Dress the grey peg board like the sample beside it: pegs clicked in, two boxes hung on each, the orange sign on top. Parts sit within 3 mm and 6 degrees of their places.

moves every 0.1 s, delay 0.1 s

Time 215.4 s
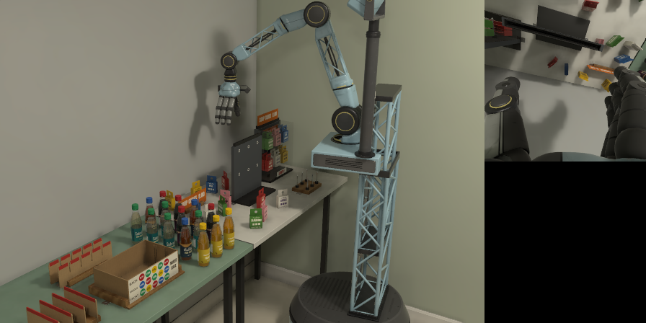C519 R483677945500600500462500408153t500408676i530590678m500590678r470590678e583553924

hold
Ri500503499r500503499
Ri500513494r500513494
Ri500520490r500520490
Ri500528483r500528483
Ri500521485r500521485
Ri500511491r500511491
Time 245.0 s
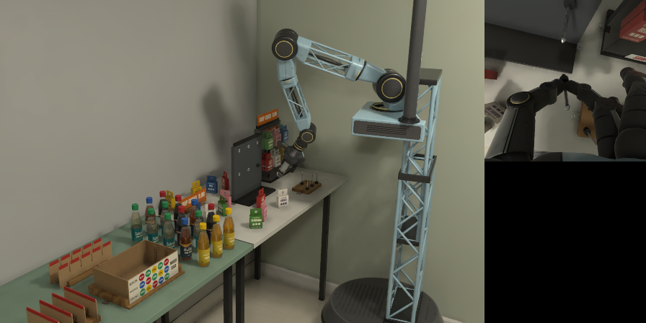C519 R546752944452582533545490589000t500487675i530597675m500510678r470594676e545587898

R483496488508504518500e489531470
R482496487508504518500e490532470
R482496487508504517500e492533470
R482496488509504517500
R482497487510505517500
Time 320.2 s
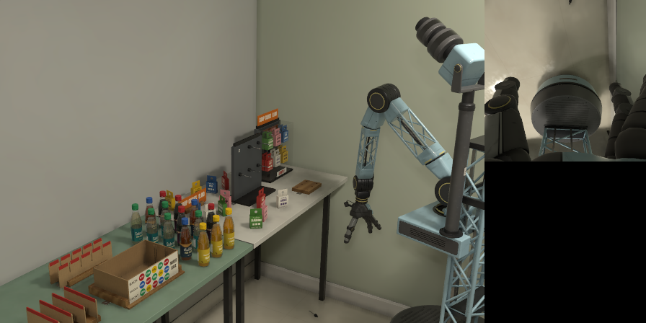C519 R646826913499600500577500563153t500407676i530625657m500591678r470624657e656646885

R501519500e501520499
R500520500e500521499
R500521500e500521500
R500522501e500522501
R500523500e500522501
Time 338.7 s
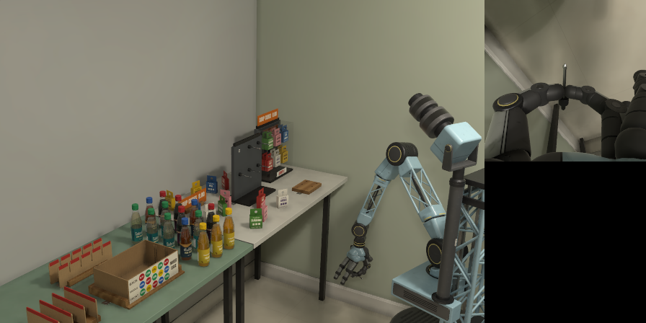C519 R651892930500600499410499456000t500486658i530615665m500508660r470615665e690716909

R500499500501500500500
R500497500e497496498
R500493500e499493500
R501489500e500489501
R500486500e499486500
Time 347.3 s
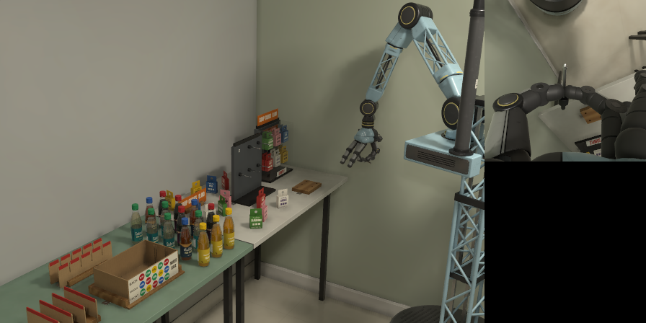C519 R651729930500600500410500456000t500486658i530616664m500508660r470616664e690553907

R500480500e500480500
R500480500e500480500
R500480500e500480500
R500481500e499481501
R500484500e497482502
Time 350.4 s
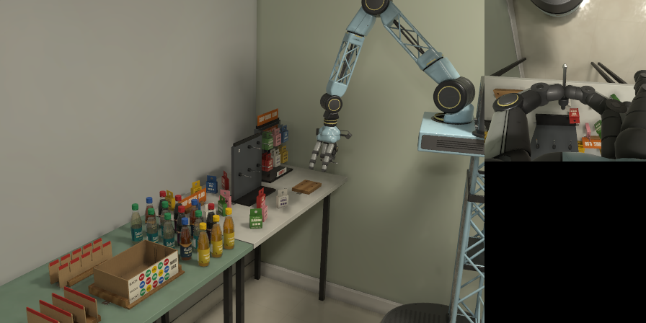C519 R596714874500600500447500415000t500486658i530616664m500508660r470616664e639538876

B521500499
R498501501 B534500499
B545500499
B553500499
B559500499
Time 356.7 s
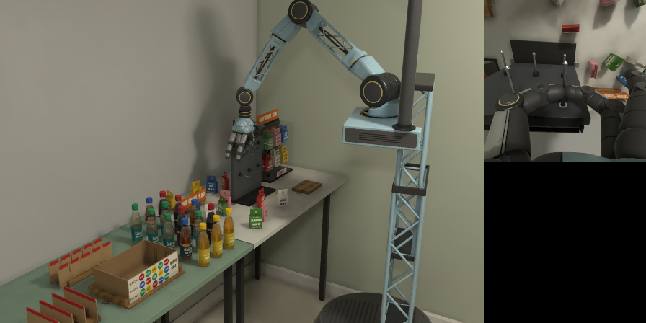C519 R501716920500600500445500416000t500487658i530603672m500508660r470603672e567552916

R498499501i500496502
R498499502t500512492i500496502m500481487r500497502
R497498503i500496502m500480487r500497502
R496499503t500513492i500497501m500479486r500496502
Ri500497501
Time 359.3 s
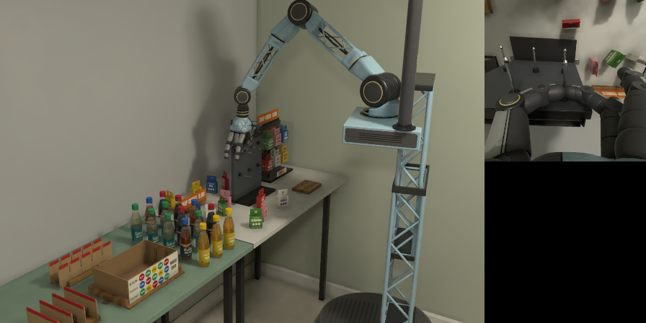C519 R498715922501600500445500417000t500488658i530595676m500507661r470595676e566553917

hold
hold
R500499500500500501500
R501499499
hold
hold
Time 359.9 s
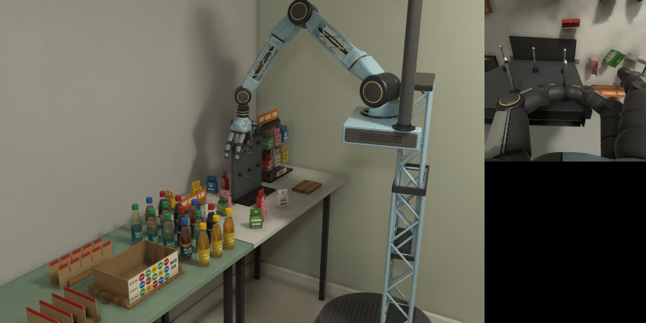C519 R498715922500600500445500416000t500488659i530595676m500507661r470595676e566553916

R500499500
R499499501
R498499501
hold
hold
R500500500
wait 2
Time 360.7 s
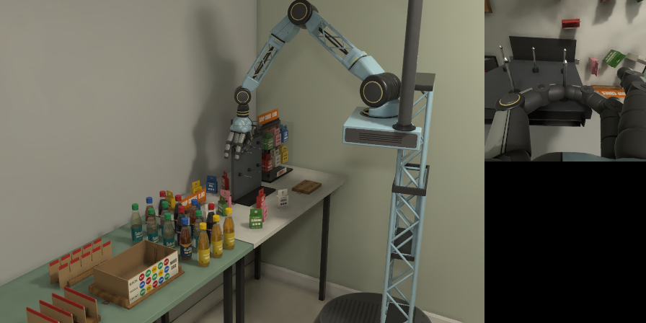C519 R498715922500600500445500416000t500488658i530595676m500507661r470595676e566553917

hold
Rt500508495m500487492
Rt500501499m500498499
Rt500499500m500501500
hold
Rt500499500m500502500
Rt500498500
Rt500495500m500504500
Rt500491500i500513493m500508499r500513493
Rt500487499i500517491m500511499r500517491
Rt500493499i500517490r500517490
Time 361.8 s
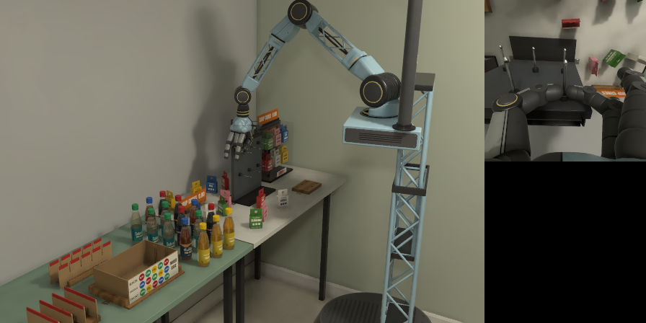C519 R498715922500600500445500416010t500481658i530601673m500514660r470602673e566553917

Rt500498500i500515489r500515489
Ri500513490r500512491
R500499500r500510492
R500497500t500501500
R501493500i500503498r500502498
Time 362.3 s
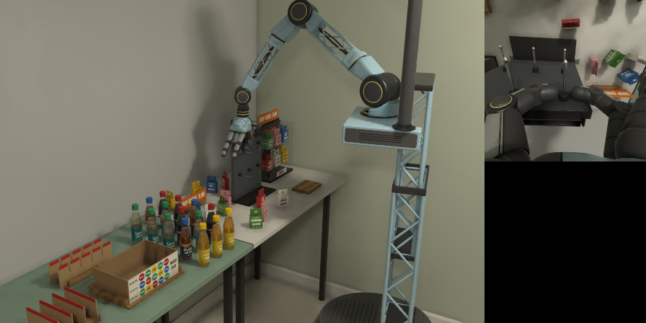C519 R498715922500600500445500416021t500477658i530622659m500521660r470623658e567553917

R504489498
R508486495i500501499r500502498
R514483491r500503497
R519483487
R523485485i500504497
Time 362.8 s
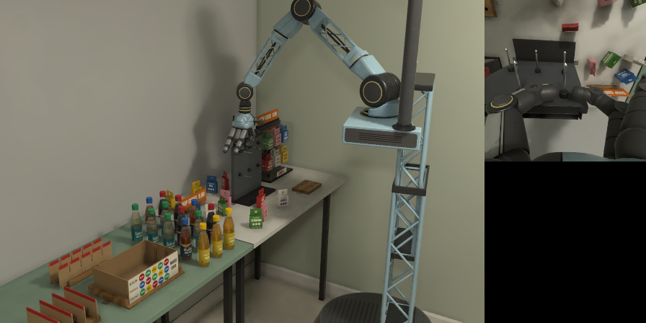C519 R502708919500600500445500416020t500477658i530622660m500521660r470622659e572545913

R522489485r500504496
R517493489i500503497
R511496494
R505498497
hold
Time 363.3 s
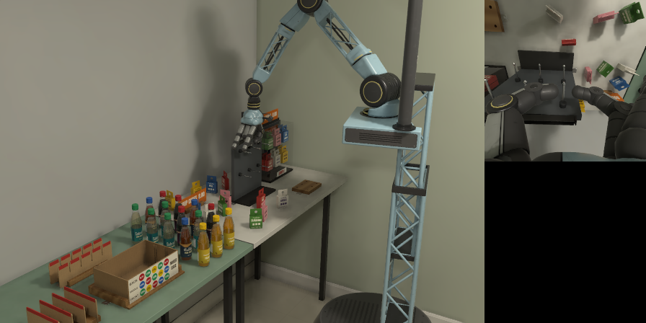C519 R511704913499600500445500416020t500477658i530625657m500521660r470622659e576539910

R500500500
hold
Rt500495507i500490508m500495502r500499501
Ri500489509m500503503r500491508
Ri500489508m500504503r500492507
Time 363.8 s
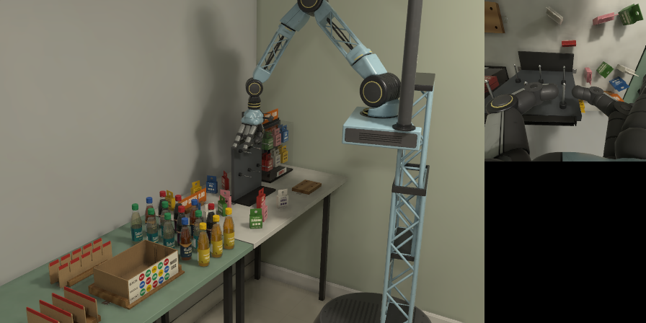C519 R511704913500600500445499416021t500475661i530620661m500519661r470621661e576539910

Rt500498503i500489508m500507503r500489508
Ri500489507m500505503r500489508
Ri500488507m500504503r500489507
Ri500488507m500503503r500488507
Ri500488506m500503502r500488507
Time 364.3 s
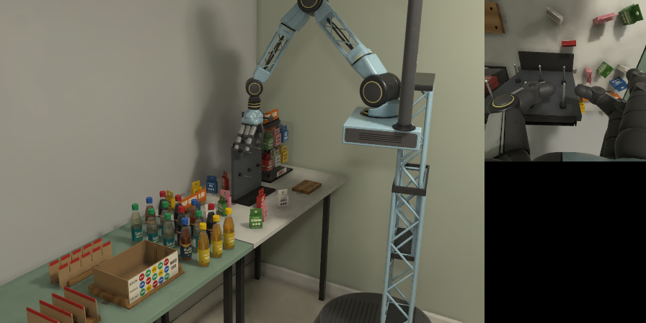C519 R511704913500600500445500416031t500472665i530605671m500526666r470605672e576539910

Ri500488506m500503503r500488506
Ri500487505m500503503r500488506
Ri500487505m500503503r500488505
Ri500487504m500503502r500487505
Ri500488503m500503502r500487504
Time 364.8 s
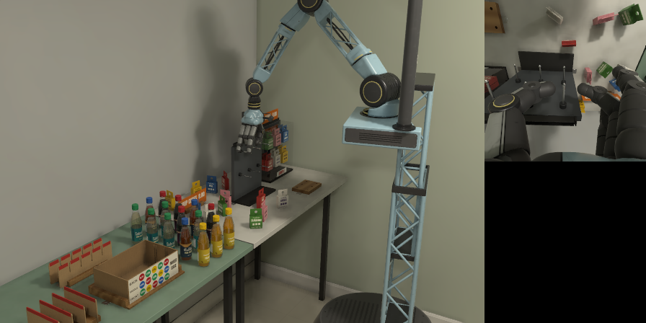C519 R511704913500600500445500416036t500472666i530586680m500531670r470585682e576539910

R498500499500501499500i500491502m500503502r500487504
R495499497500503499500t500497502i500492501m500503502r500487503
R489499494499507498500t500493506i500493501m500503502r500487503
R483499490498512497500t500494505i500494501m500503502r500487502
R477500487498515496500t500495504i500494500m500503502r500486502
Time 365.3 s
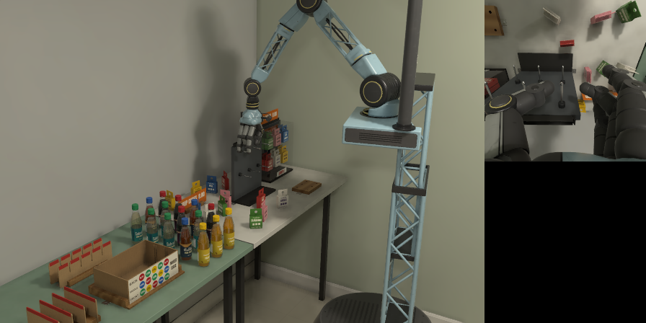C519 R508703911502600499439500421046t500467671i530570683m500536673r470563689e573541909

R474500485498516495500t500494504m500503502r500486501
R473499484498517494500i500496500m500503502r500486501
R473499484498518495500t500496502i500496500m500504502r500486500
R473499485498518495500i500495500m500504502r500486500
R473499485498517495500m500504502r500486499
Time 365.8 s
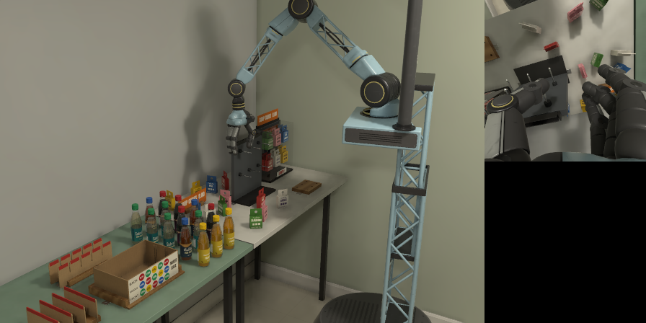C519 R494703903510599493417504444059t500460676i530563684m500541677r470542690e562548904

R473500485498517495500i500496499r500487499
R473500486497518496500i500497499r500487498
R474502488497518496500i500497499r500487498
R475506492496517497500i500496499r500487497
R474510495496517497500i500496499r500487497
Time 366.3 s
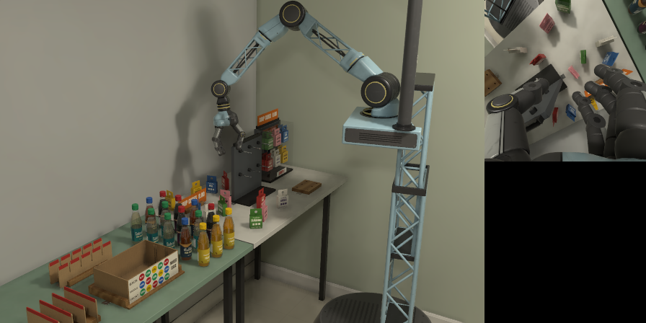C519 R480703896515598484404510473062t500460676i530557682m500545678r470522688e552557901

R474514499495518498500i500496499r500487497
R475517501495518498500i500496499r500487496
R476518503495518498500i500496499r500489496
R475517502495517498500i500496499
R475517502495517499500i500496499r500495497
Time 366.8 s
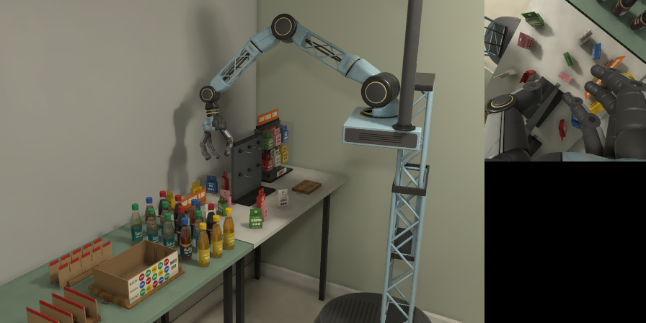C519 R467711896512595471401514505063t500459676i530550681m500545678r470503683e545572905

R475517502495518499500i500496499r500496497
R476517502495518500500i500496499r500496497
R476518502495518501500i500496499r500496497
R476518502495518501500i500496498r500496497
R476517502494518501500r500496497
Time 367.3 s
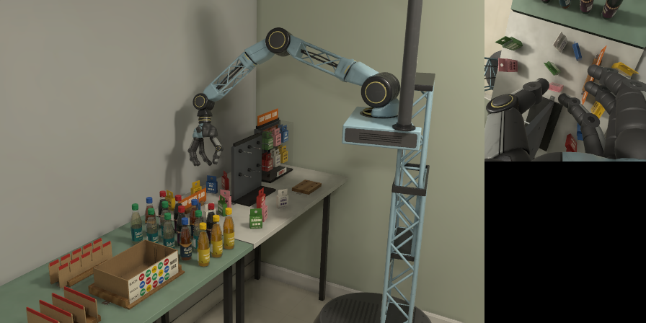C519 R453721896503591460408518535063t500459676i530545679m500545678r470497678e540587909

R475517502494518501500r500496497
R476517502495518501500r500496497
R476518502495518501500r500497497
R476517501495518502500r500497497
R476517502495518502500r500497497
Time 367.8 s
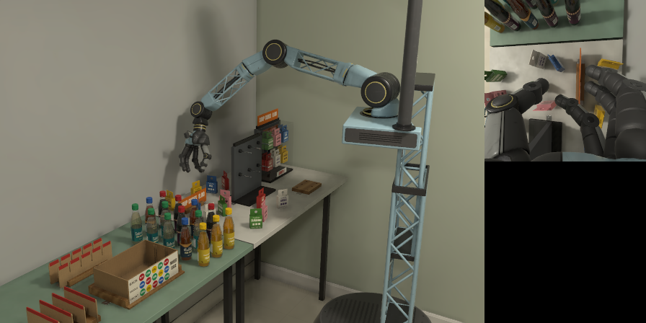C519 R439730897488587452424522560063t500459676i530542678m500545678r470491673e538601912

R476517502495518503500r500497497
R476518502495518504500r500497497
R476518501496518504500r500497497
R477517501496518504500r500498497
R477517500496518504500r500498497
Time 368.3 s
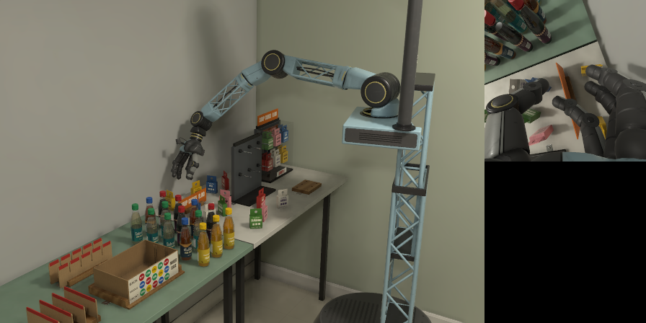C519 R426739898468581452446526580063t500459676i530542678m500545678r470487669e537612914

R478517501496518503500r500498497
R480514501497515503500r500498497
R485510500498511503500r500498497
R492506500499507502500r500498497
R497503500r500498497
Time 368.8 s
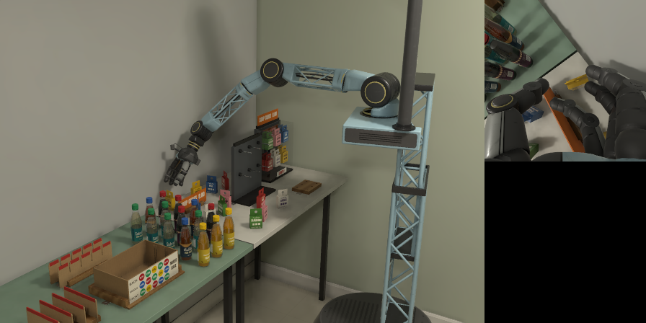C519 R416747898453577457467530590063t500459676i530542678m500545678r470483664e536620915

R499500500500501501500r500498497
Rr500498497
Rr500498497
R500502500r500498497
R500507501r500498497
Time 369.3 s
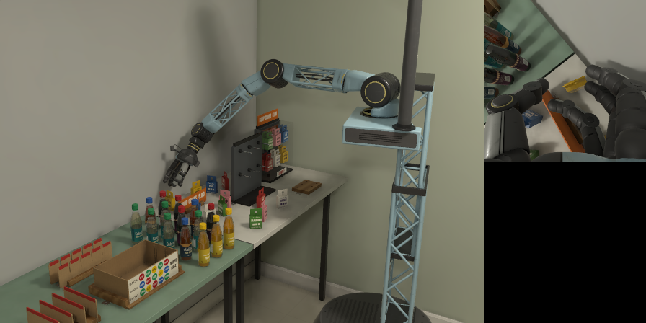C519 R415747899451576458468529590063t500459676i530542678m500545678r470480659e537620915

R500514502500501500500r500499497
R499523502r500499497
R499531502r500499497
R500534501r500499496
R500531500r500499496
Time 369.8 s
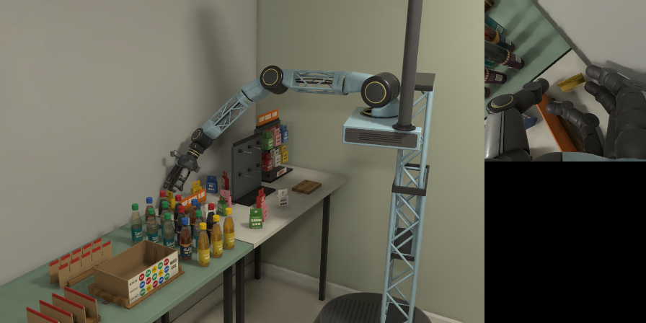C519 R415758899451576458468530590063t500459676i530542678m500545678r470478655e536633914

R500525500r500499496
R500519500r500498496
R501512500r500498496
R500505500r500499496
Rr500499496
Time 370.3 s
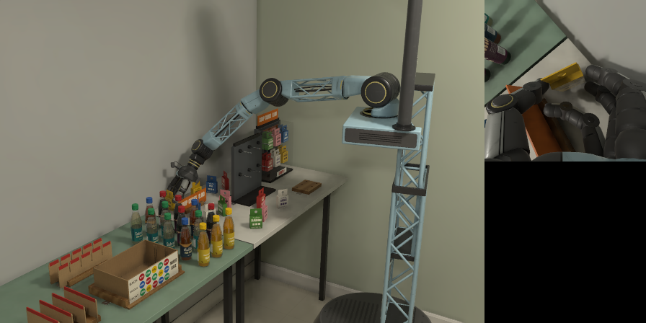C519 R415769899451576458469529590063t500459676i530542678m500545678r470476648e536642912

Rr500499496
R501500500r500499496
Rr500499496
Rt500504500i500492500r500499496
Rr500499496
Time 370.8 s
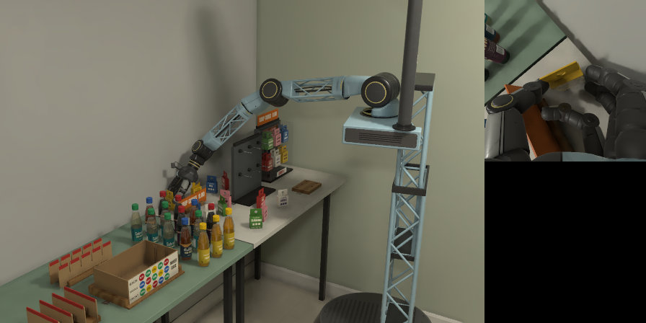C519 R415769899451576458469529590062t500460676i530541678m500545678r470474641e536642912

Ri500492500r500499496
R500500500i500493500r500500496
Rr500500496
Ri500492500r500500496
Rt500502500i500492500r500500496
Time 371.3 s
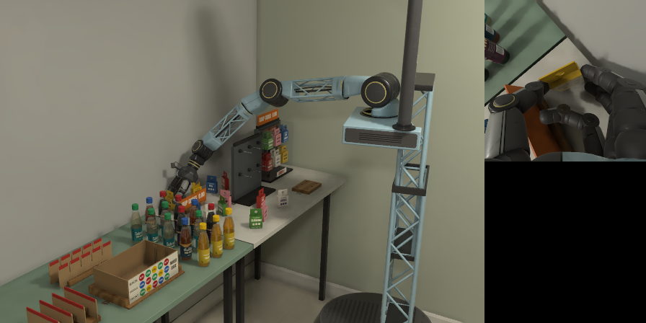C519 R415769899451576458469529590060t500462676i530533678m500545678r470474635e536642912

Rt500503500i500491499r500500496
Rt500504500i500491498r500500496
Rt500506500r500500496
Rt500507499i500493498r500500496
hold
hold
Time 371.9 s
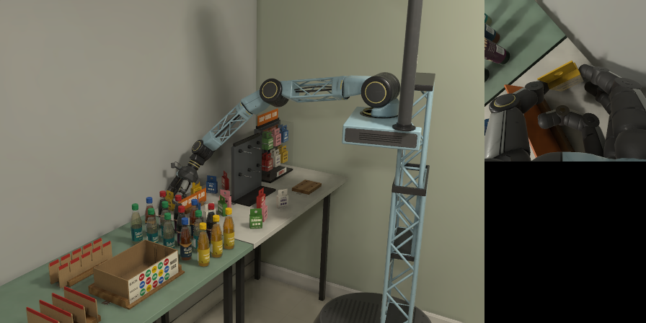C519 R415769899451576458469529590060t500462677i530530679m500545678r470473628e536642912

R500495500
R500487500
R500473500
R500461501
R501451501
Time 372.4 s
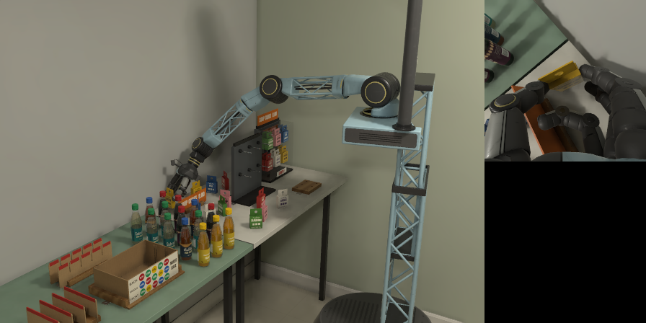C519 R415761899451576458469529590059t500463676i530531679m500545678r470474627e536631914

R504447500501501499500
R509448502503504499500e510440509
R514452504504507499500
R518457505506509499500
R521460504507511498500
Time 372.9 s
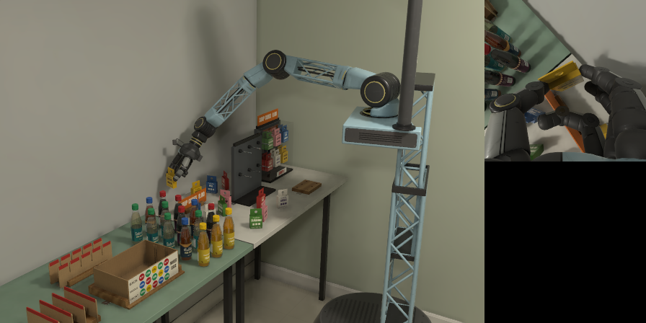C519 R419735901448578466476525594059t500463676i530531679m500545678r470474627e541600918

R523461504508512498500
R525461506508512498500
R525461507509513498500
R525460506509513498500
R526458505509513498500
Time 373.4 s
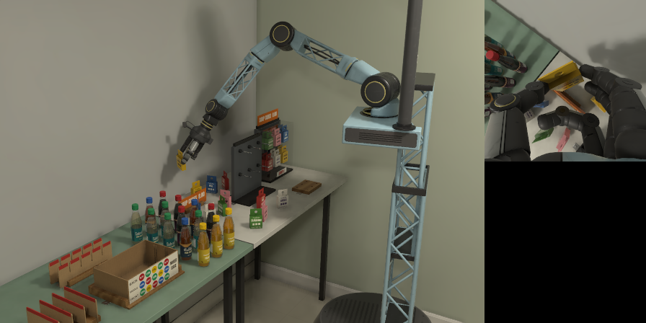C519 R432715904445583490499511599059t500463676i530531679m500545678r470474627e547568905

R526458506508513499500
R525459507508512499500
R524462507507511499500
R520466505506510499500
R518470505506509499500
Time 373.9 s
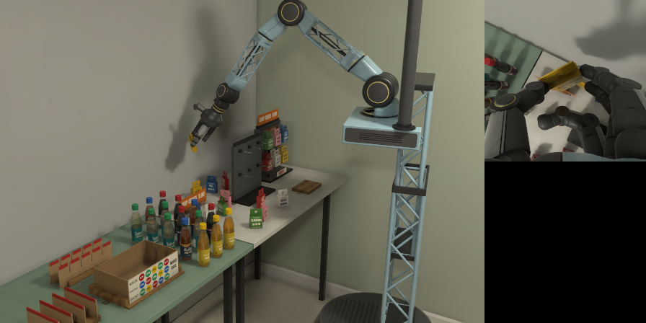C519 R446693908445583513520498598059t500463676i530531679m500545678r470474627e554544881

R518472505506509499500
R524473506506510500500
R532474509506512500500
R542482513506512500500
R548491514505512500500e517484477
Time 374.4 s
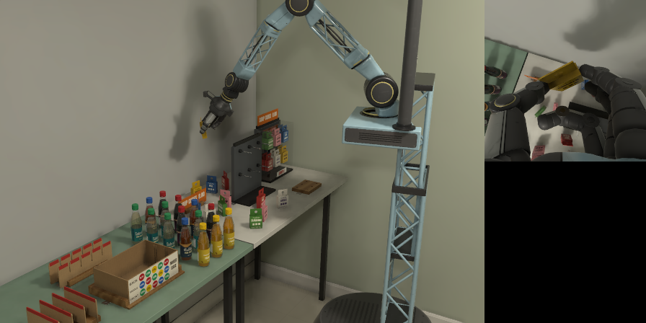C519 R460679912449581530538489592059t500463676i530531679m500545678r470474627e561532858

R552498516504511499500e517486491
R553500518504511499500e516487497
R553501516503511500500e516488502
R553502515502511500500
R553501517501510501500
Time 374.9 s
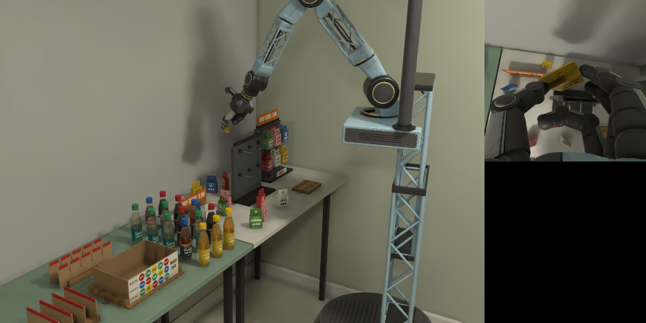C519 R487677920456578545555484582059t500463676i530531679m500545678r470474627e571524860

R554501518500509501500
R554501517499508501500
R553501516498508501500
R550504515498508502500
R546510515498508503500
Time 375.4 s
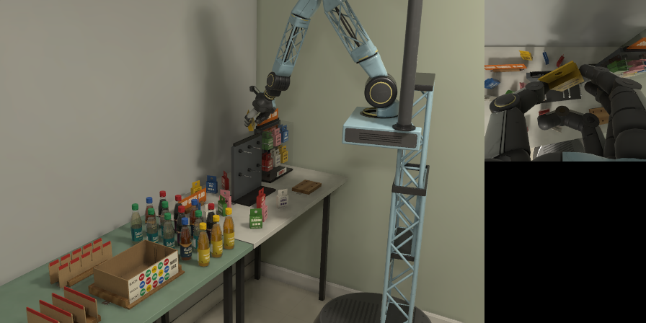C519 R516678929461577550568487572059t500463676i530531679m500545678r470474627e583518871

R538523513497507503500e497507528
R528536509496506504500e484519536
R519546506495505505500e475529545
R516550506495505506500
R515550505496504506500
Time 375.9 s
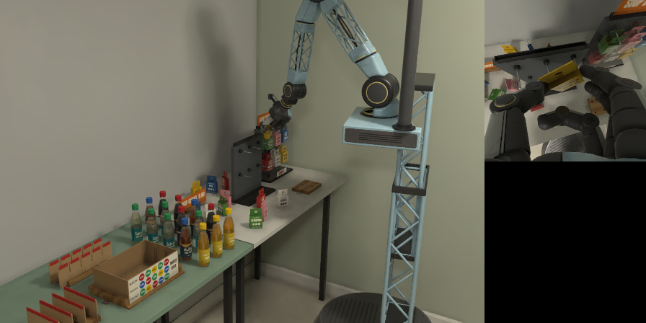C519 R532695934461578550577498564059t500463676i530531679m500545678r470474627e575529892

R515550504496504506500
R514549504495504506500e479549550
R514549505494504506500e481551545
R514549505494504507500e486553546
R514549504494503507500e493556549
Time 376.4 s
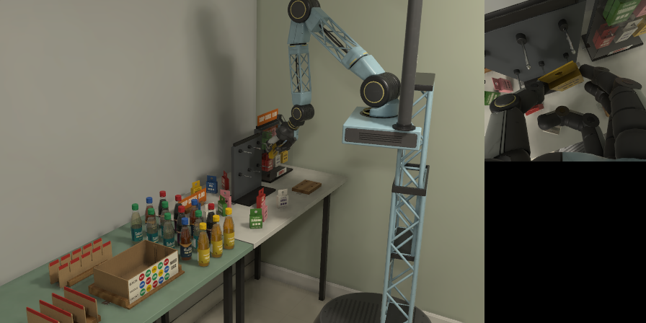C519 R540721936456577546581512558059t500463676i530531679m500545678r470474627e564556917

R514548505493503507500e501557550
R513548506493503507500
R510547506494503506500
R502538508495502505500
R493526511497501503500
